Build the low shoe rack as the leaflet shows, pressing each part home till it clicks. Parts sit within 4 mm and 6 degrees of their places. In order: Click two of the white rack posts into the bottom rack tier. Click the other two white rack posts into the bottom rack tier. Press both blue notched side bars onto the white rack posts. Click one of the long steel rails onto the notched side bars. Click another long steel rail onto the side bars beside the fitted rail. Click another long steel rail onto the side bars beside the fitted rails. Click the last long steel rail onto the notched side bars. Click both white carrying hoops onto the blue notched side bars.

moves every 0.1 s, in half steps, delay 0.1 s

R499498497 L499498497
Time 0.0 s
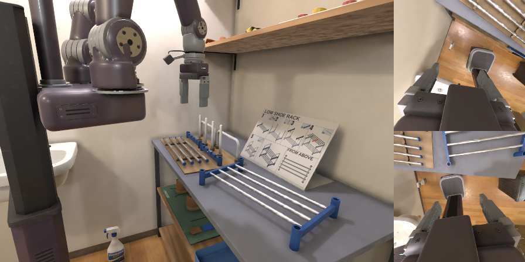C515 R498529431500600500563500422094e470415403 L409543546500600499563500423094e402429505

B503504495
B511512481
B522523464
B532533449
B537538441
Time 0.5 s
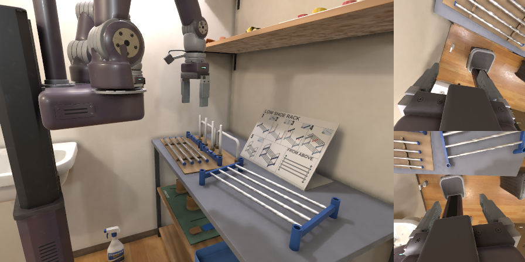C515 R499529431500600500557500418094e470414406 L419542553500600500557500418094e407429512

B538538441
R502500500 B534534447
B526527458
B515516475
hold
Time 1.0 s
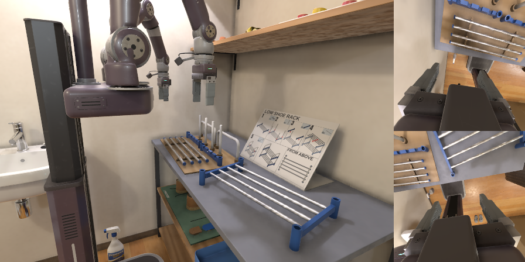C515 R506529442500600499541499409094e471414420 L450543577499600499541499409094e431429537

hold
hold
hold
hold
hold
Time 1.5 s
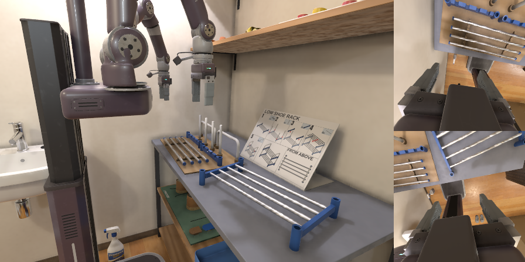C515 R505529440500600500540500408094e472414421 L450542575500600500540500409094e433429538

hold
hold
hold
R503512527502500496495 L519504494502504496495
R512526562505500491488 L543512495503506492487
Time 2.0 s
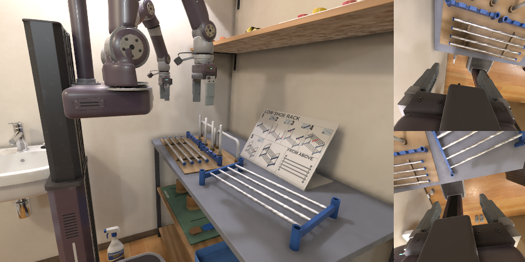C515 R506529441500600500540500408091e472414421 L451543576500600500540500408094e433429538

R519534587506500487500 L563518496503508490500
R522538597508500485493 L573522495504510486492
R519540603508500485500 L577522494504512484500
R517540603510500485492 L578522492504512484492
R517540603510500485500 L578522490504514484500
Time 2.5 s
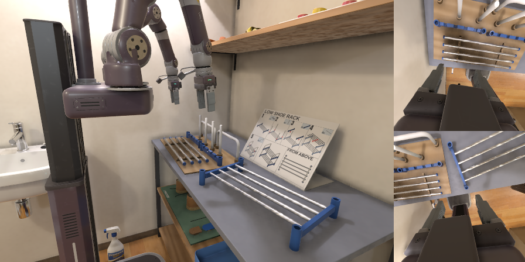C515 R512539466513599504540499408067e478422436 L469549575510599502532499405065e440433539

R518540601510498485493 L580522490504514484492
R520540601510498483500 L580520492504512484500
R519540603510500483493 L580520492504512484493
R519540603510500485500 L580520492504512482500
R519538603510500485493 L578520492504512484494
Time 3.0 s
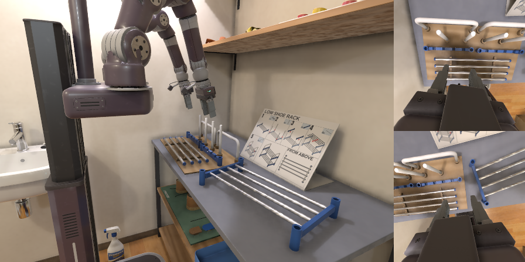C515 R517551494526596511540499408053e480436454 L490555573523597504520499402050e450441540

R519538603510498483500 L572518491504510486500
R518538599510498483496 L562520492504510486500
R518536581508500487500 L547522496503508490500
R516534563505500491500 L531524496503504494500
R515532538505500495500 L519522496
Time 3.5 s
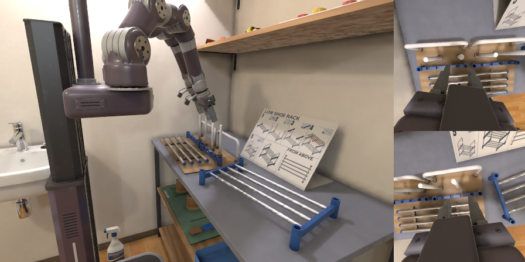C515 R523561519538591516540499408042e479455468 L507562572533594504512500401044e457450540

R514526516 L510516497500500498497
R508514503 L502508496500500498497
R502502498502498498500
hold
hold
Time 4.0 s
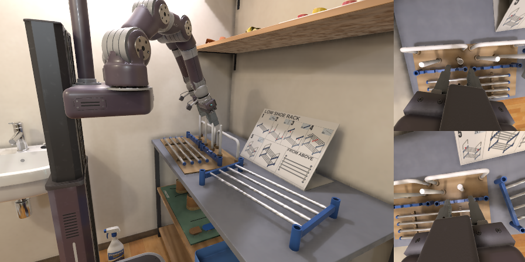C515 R525566523540590518541500409042e480463471 L509565572534594504512500401041e459454540

hold
hold
hold
hold
R499498494 L499494496
hold
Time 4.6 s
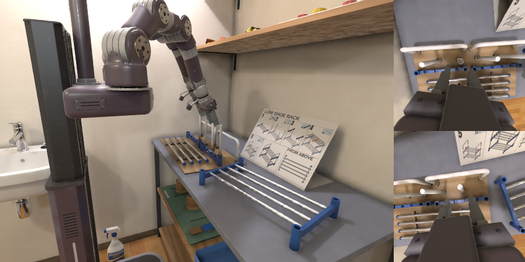C515 R525566523540590518541500409042e480462471 L509565572534594504512500401041e459454540

L499496496
hold
R498498498
R500500498 L499502496
R514512498 L502520496
R529528498 L508540497
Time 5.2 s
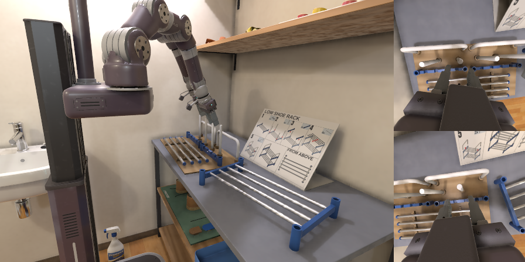C515 R525566522540590518541500409042e481463471 L508565571534594504512500401041e459454540

R532540502 L514550498
R527546507 L518552500500500500500
R523548507 L518550500
R519548508 L516550500
R519548508 L516548498
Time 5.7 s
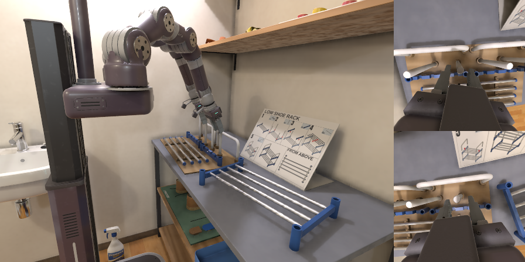C515 R533577524539590517541500409042e486474473 L512578572534594504512500401041e463466542

R519544506 L516546498
R515534506 L514536500
R510524503 L510524499
R504512500 L504510499
R500502498
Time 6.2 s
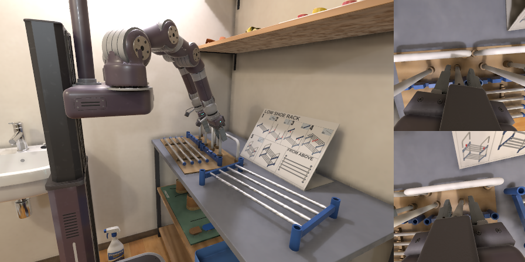C515 R538588526539590518541500409042e489486475 L517590572534594504512500401041e467478543

hold
hold
hold
R498498498500502500460 L498498498500500500460
R498498498500502500460
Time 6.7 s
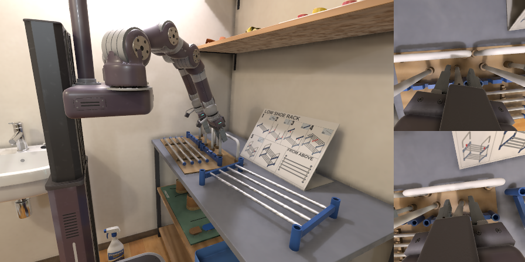C515 R538589526540590518541500409042e489487475 L517590572534594504512500401041e467478543

R499498496500500500463
R499498496
hold
hold
R499466496 L498478498
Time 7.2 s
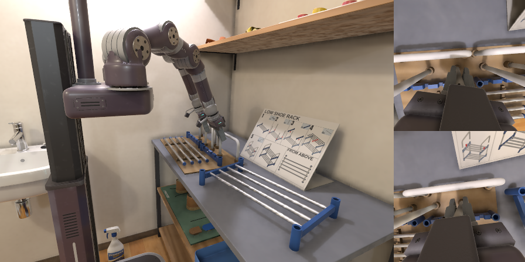C515 R538589526540590517540500409018e489487475 L517590572534594504512500401018e467478543

R501438490500502500500 L499456496
R507438459500508500500 L497442490500502500500
R514456423500516500500 L495440479500502502500
R521470400500522500500 L495442461497504506500
R524482390500524500500 L493446445495508507500
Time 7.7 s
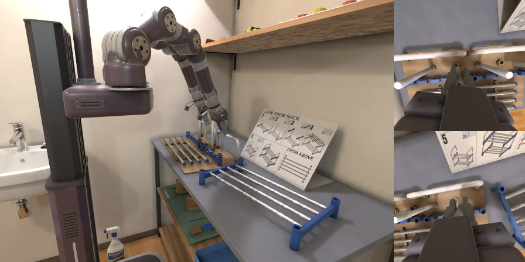C515 R540577516541590515533501406018e489474470 L516578570533594504511500401018e466468541

R524486386500524500500 L492450436495510507500
R522486386498524500500e516470450 L492452435495510507500e502472482
R522486386498524500500e516472450 L497456431495510507500
R522486386498526500500 L503462426497510506500
R522486386500526500500 L511470425498512504500
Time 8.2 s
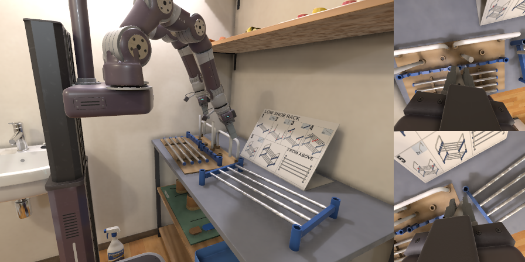C515 R546574486543590506512501401018e493465456 L515566553527596497503496400018e466454533

R522488386500524500500 L518480424498514504500
R524488386498524500500 L524488424498514504500
R522486386498526500500 L528492425498514502500
R522486386498526500500 L531496425498514500500
R522486388498524500500 L531498427500514500500
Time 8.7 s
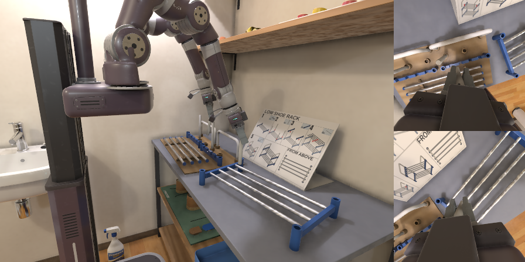C515 R552571457543590496490501401018e495460440 L521562533524597493490495401018e470449522

R522486388498524500500 L533500430500514500500
R522486388500524500500 L537500432500514500500
R522486388500526500500 L541502433498514500500
R522486388498526500500 L544504435498514498500
R522486388498524500500 L546506437499516496500
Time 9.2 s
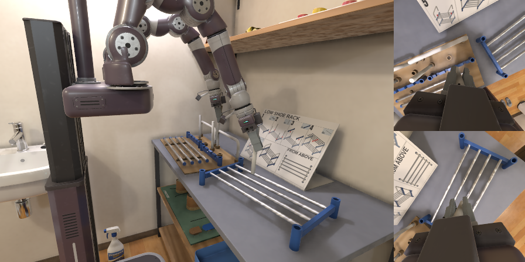C515 R558568427541591487468501405018e498457425 L532563515522597490478495403018e476451512

R522484390498524498500 L546506439501516494500
R520484390498526498500 L548506439499514494500
R520486390498526500500 L548506439499514492500
R522486390498524500500 L548504439499514490500
R522486390498524500500 L548506441499514490500
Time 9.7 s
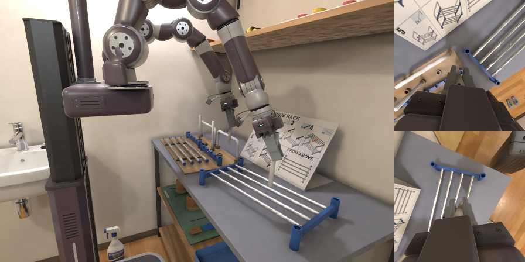C515 R564565397537590478448501415018e502455412 L545566498525596487464496407018e482458502

R520492390500524500500 L545504445499514490500
R519504394500524500500 L538504450499512490500
R518516407498520498500 L531510462499508492500
R513526425498516498500 L521516474499506496500
R507528457498510500500 L509518489
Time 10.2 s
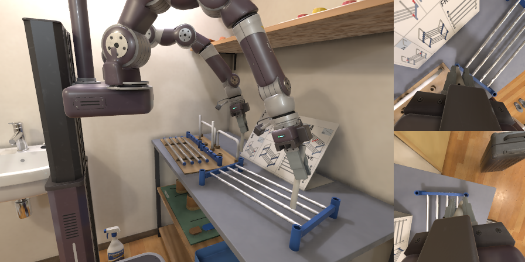C515 R568567370532591472432501427018e510457398 L556568485530594484455499411018e486466495

R502524482 L500514498500502498500
R499514496 L496508501
hold
hold
hold
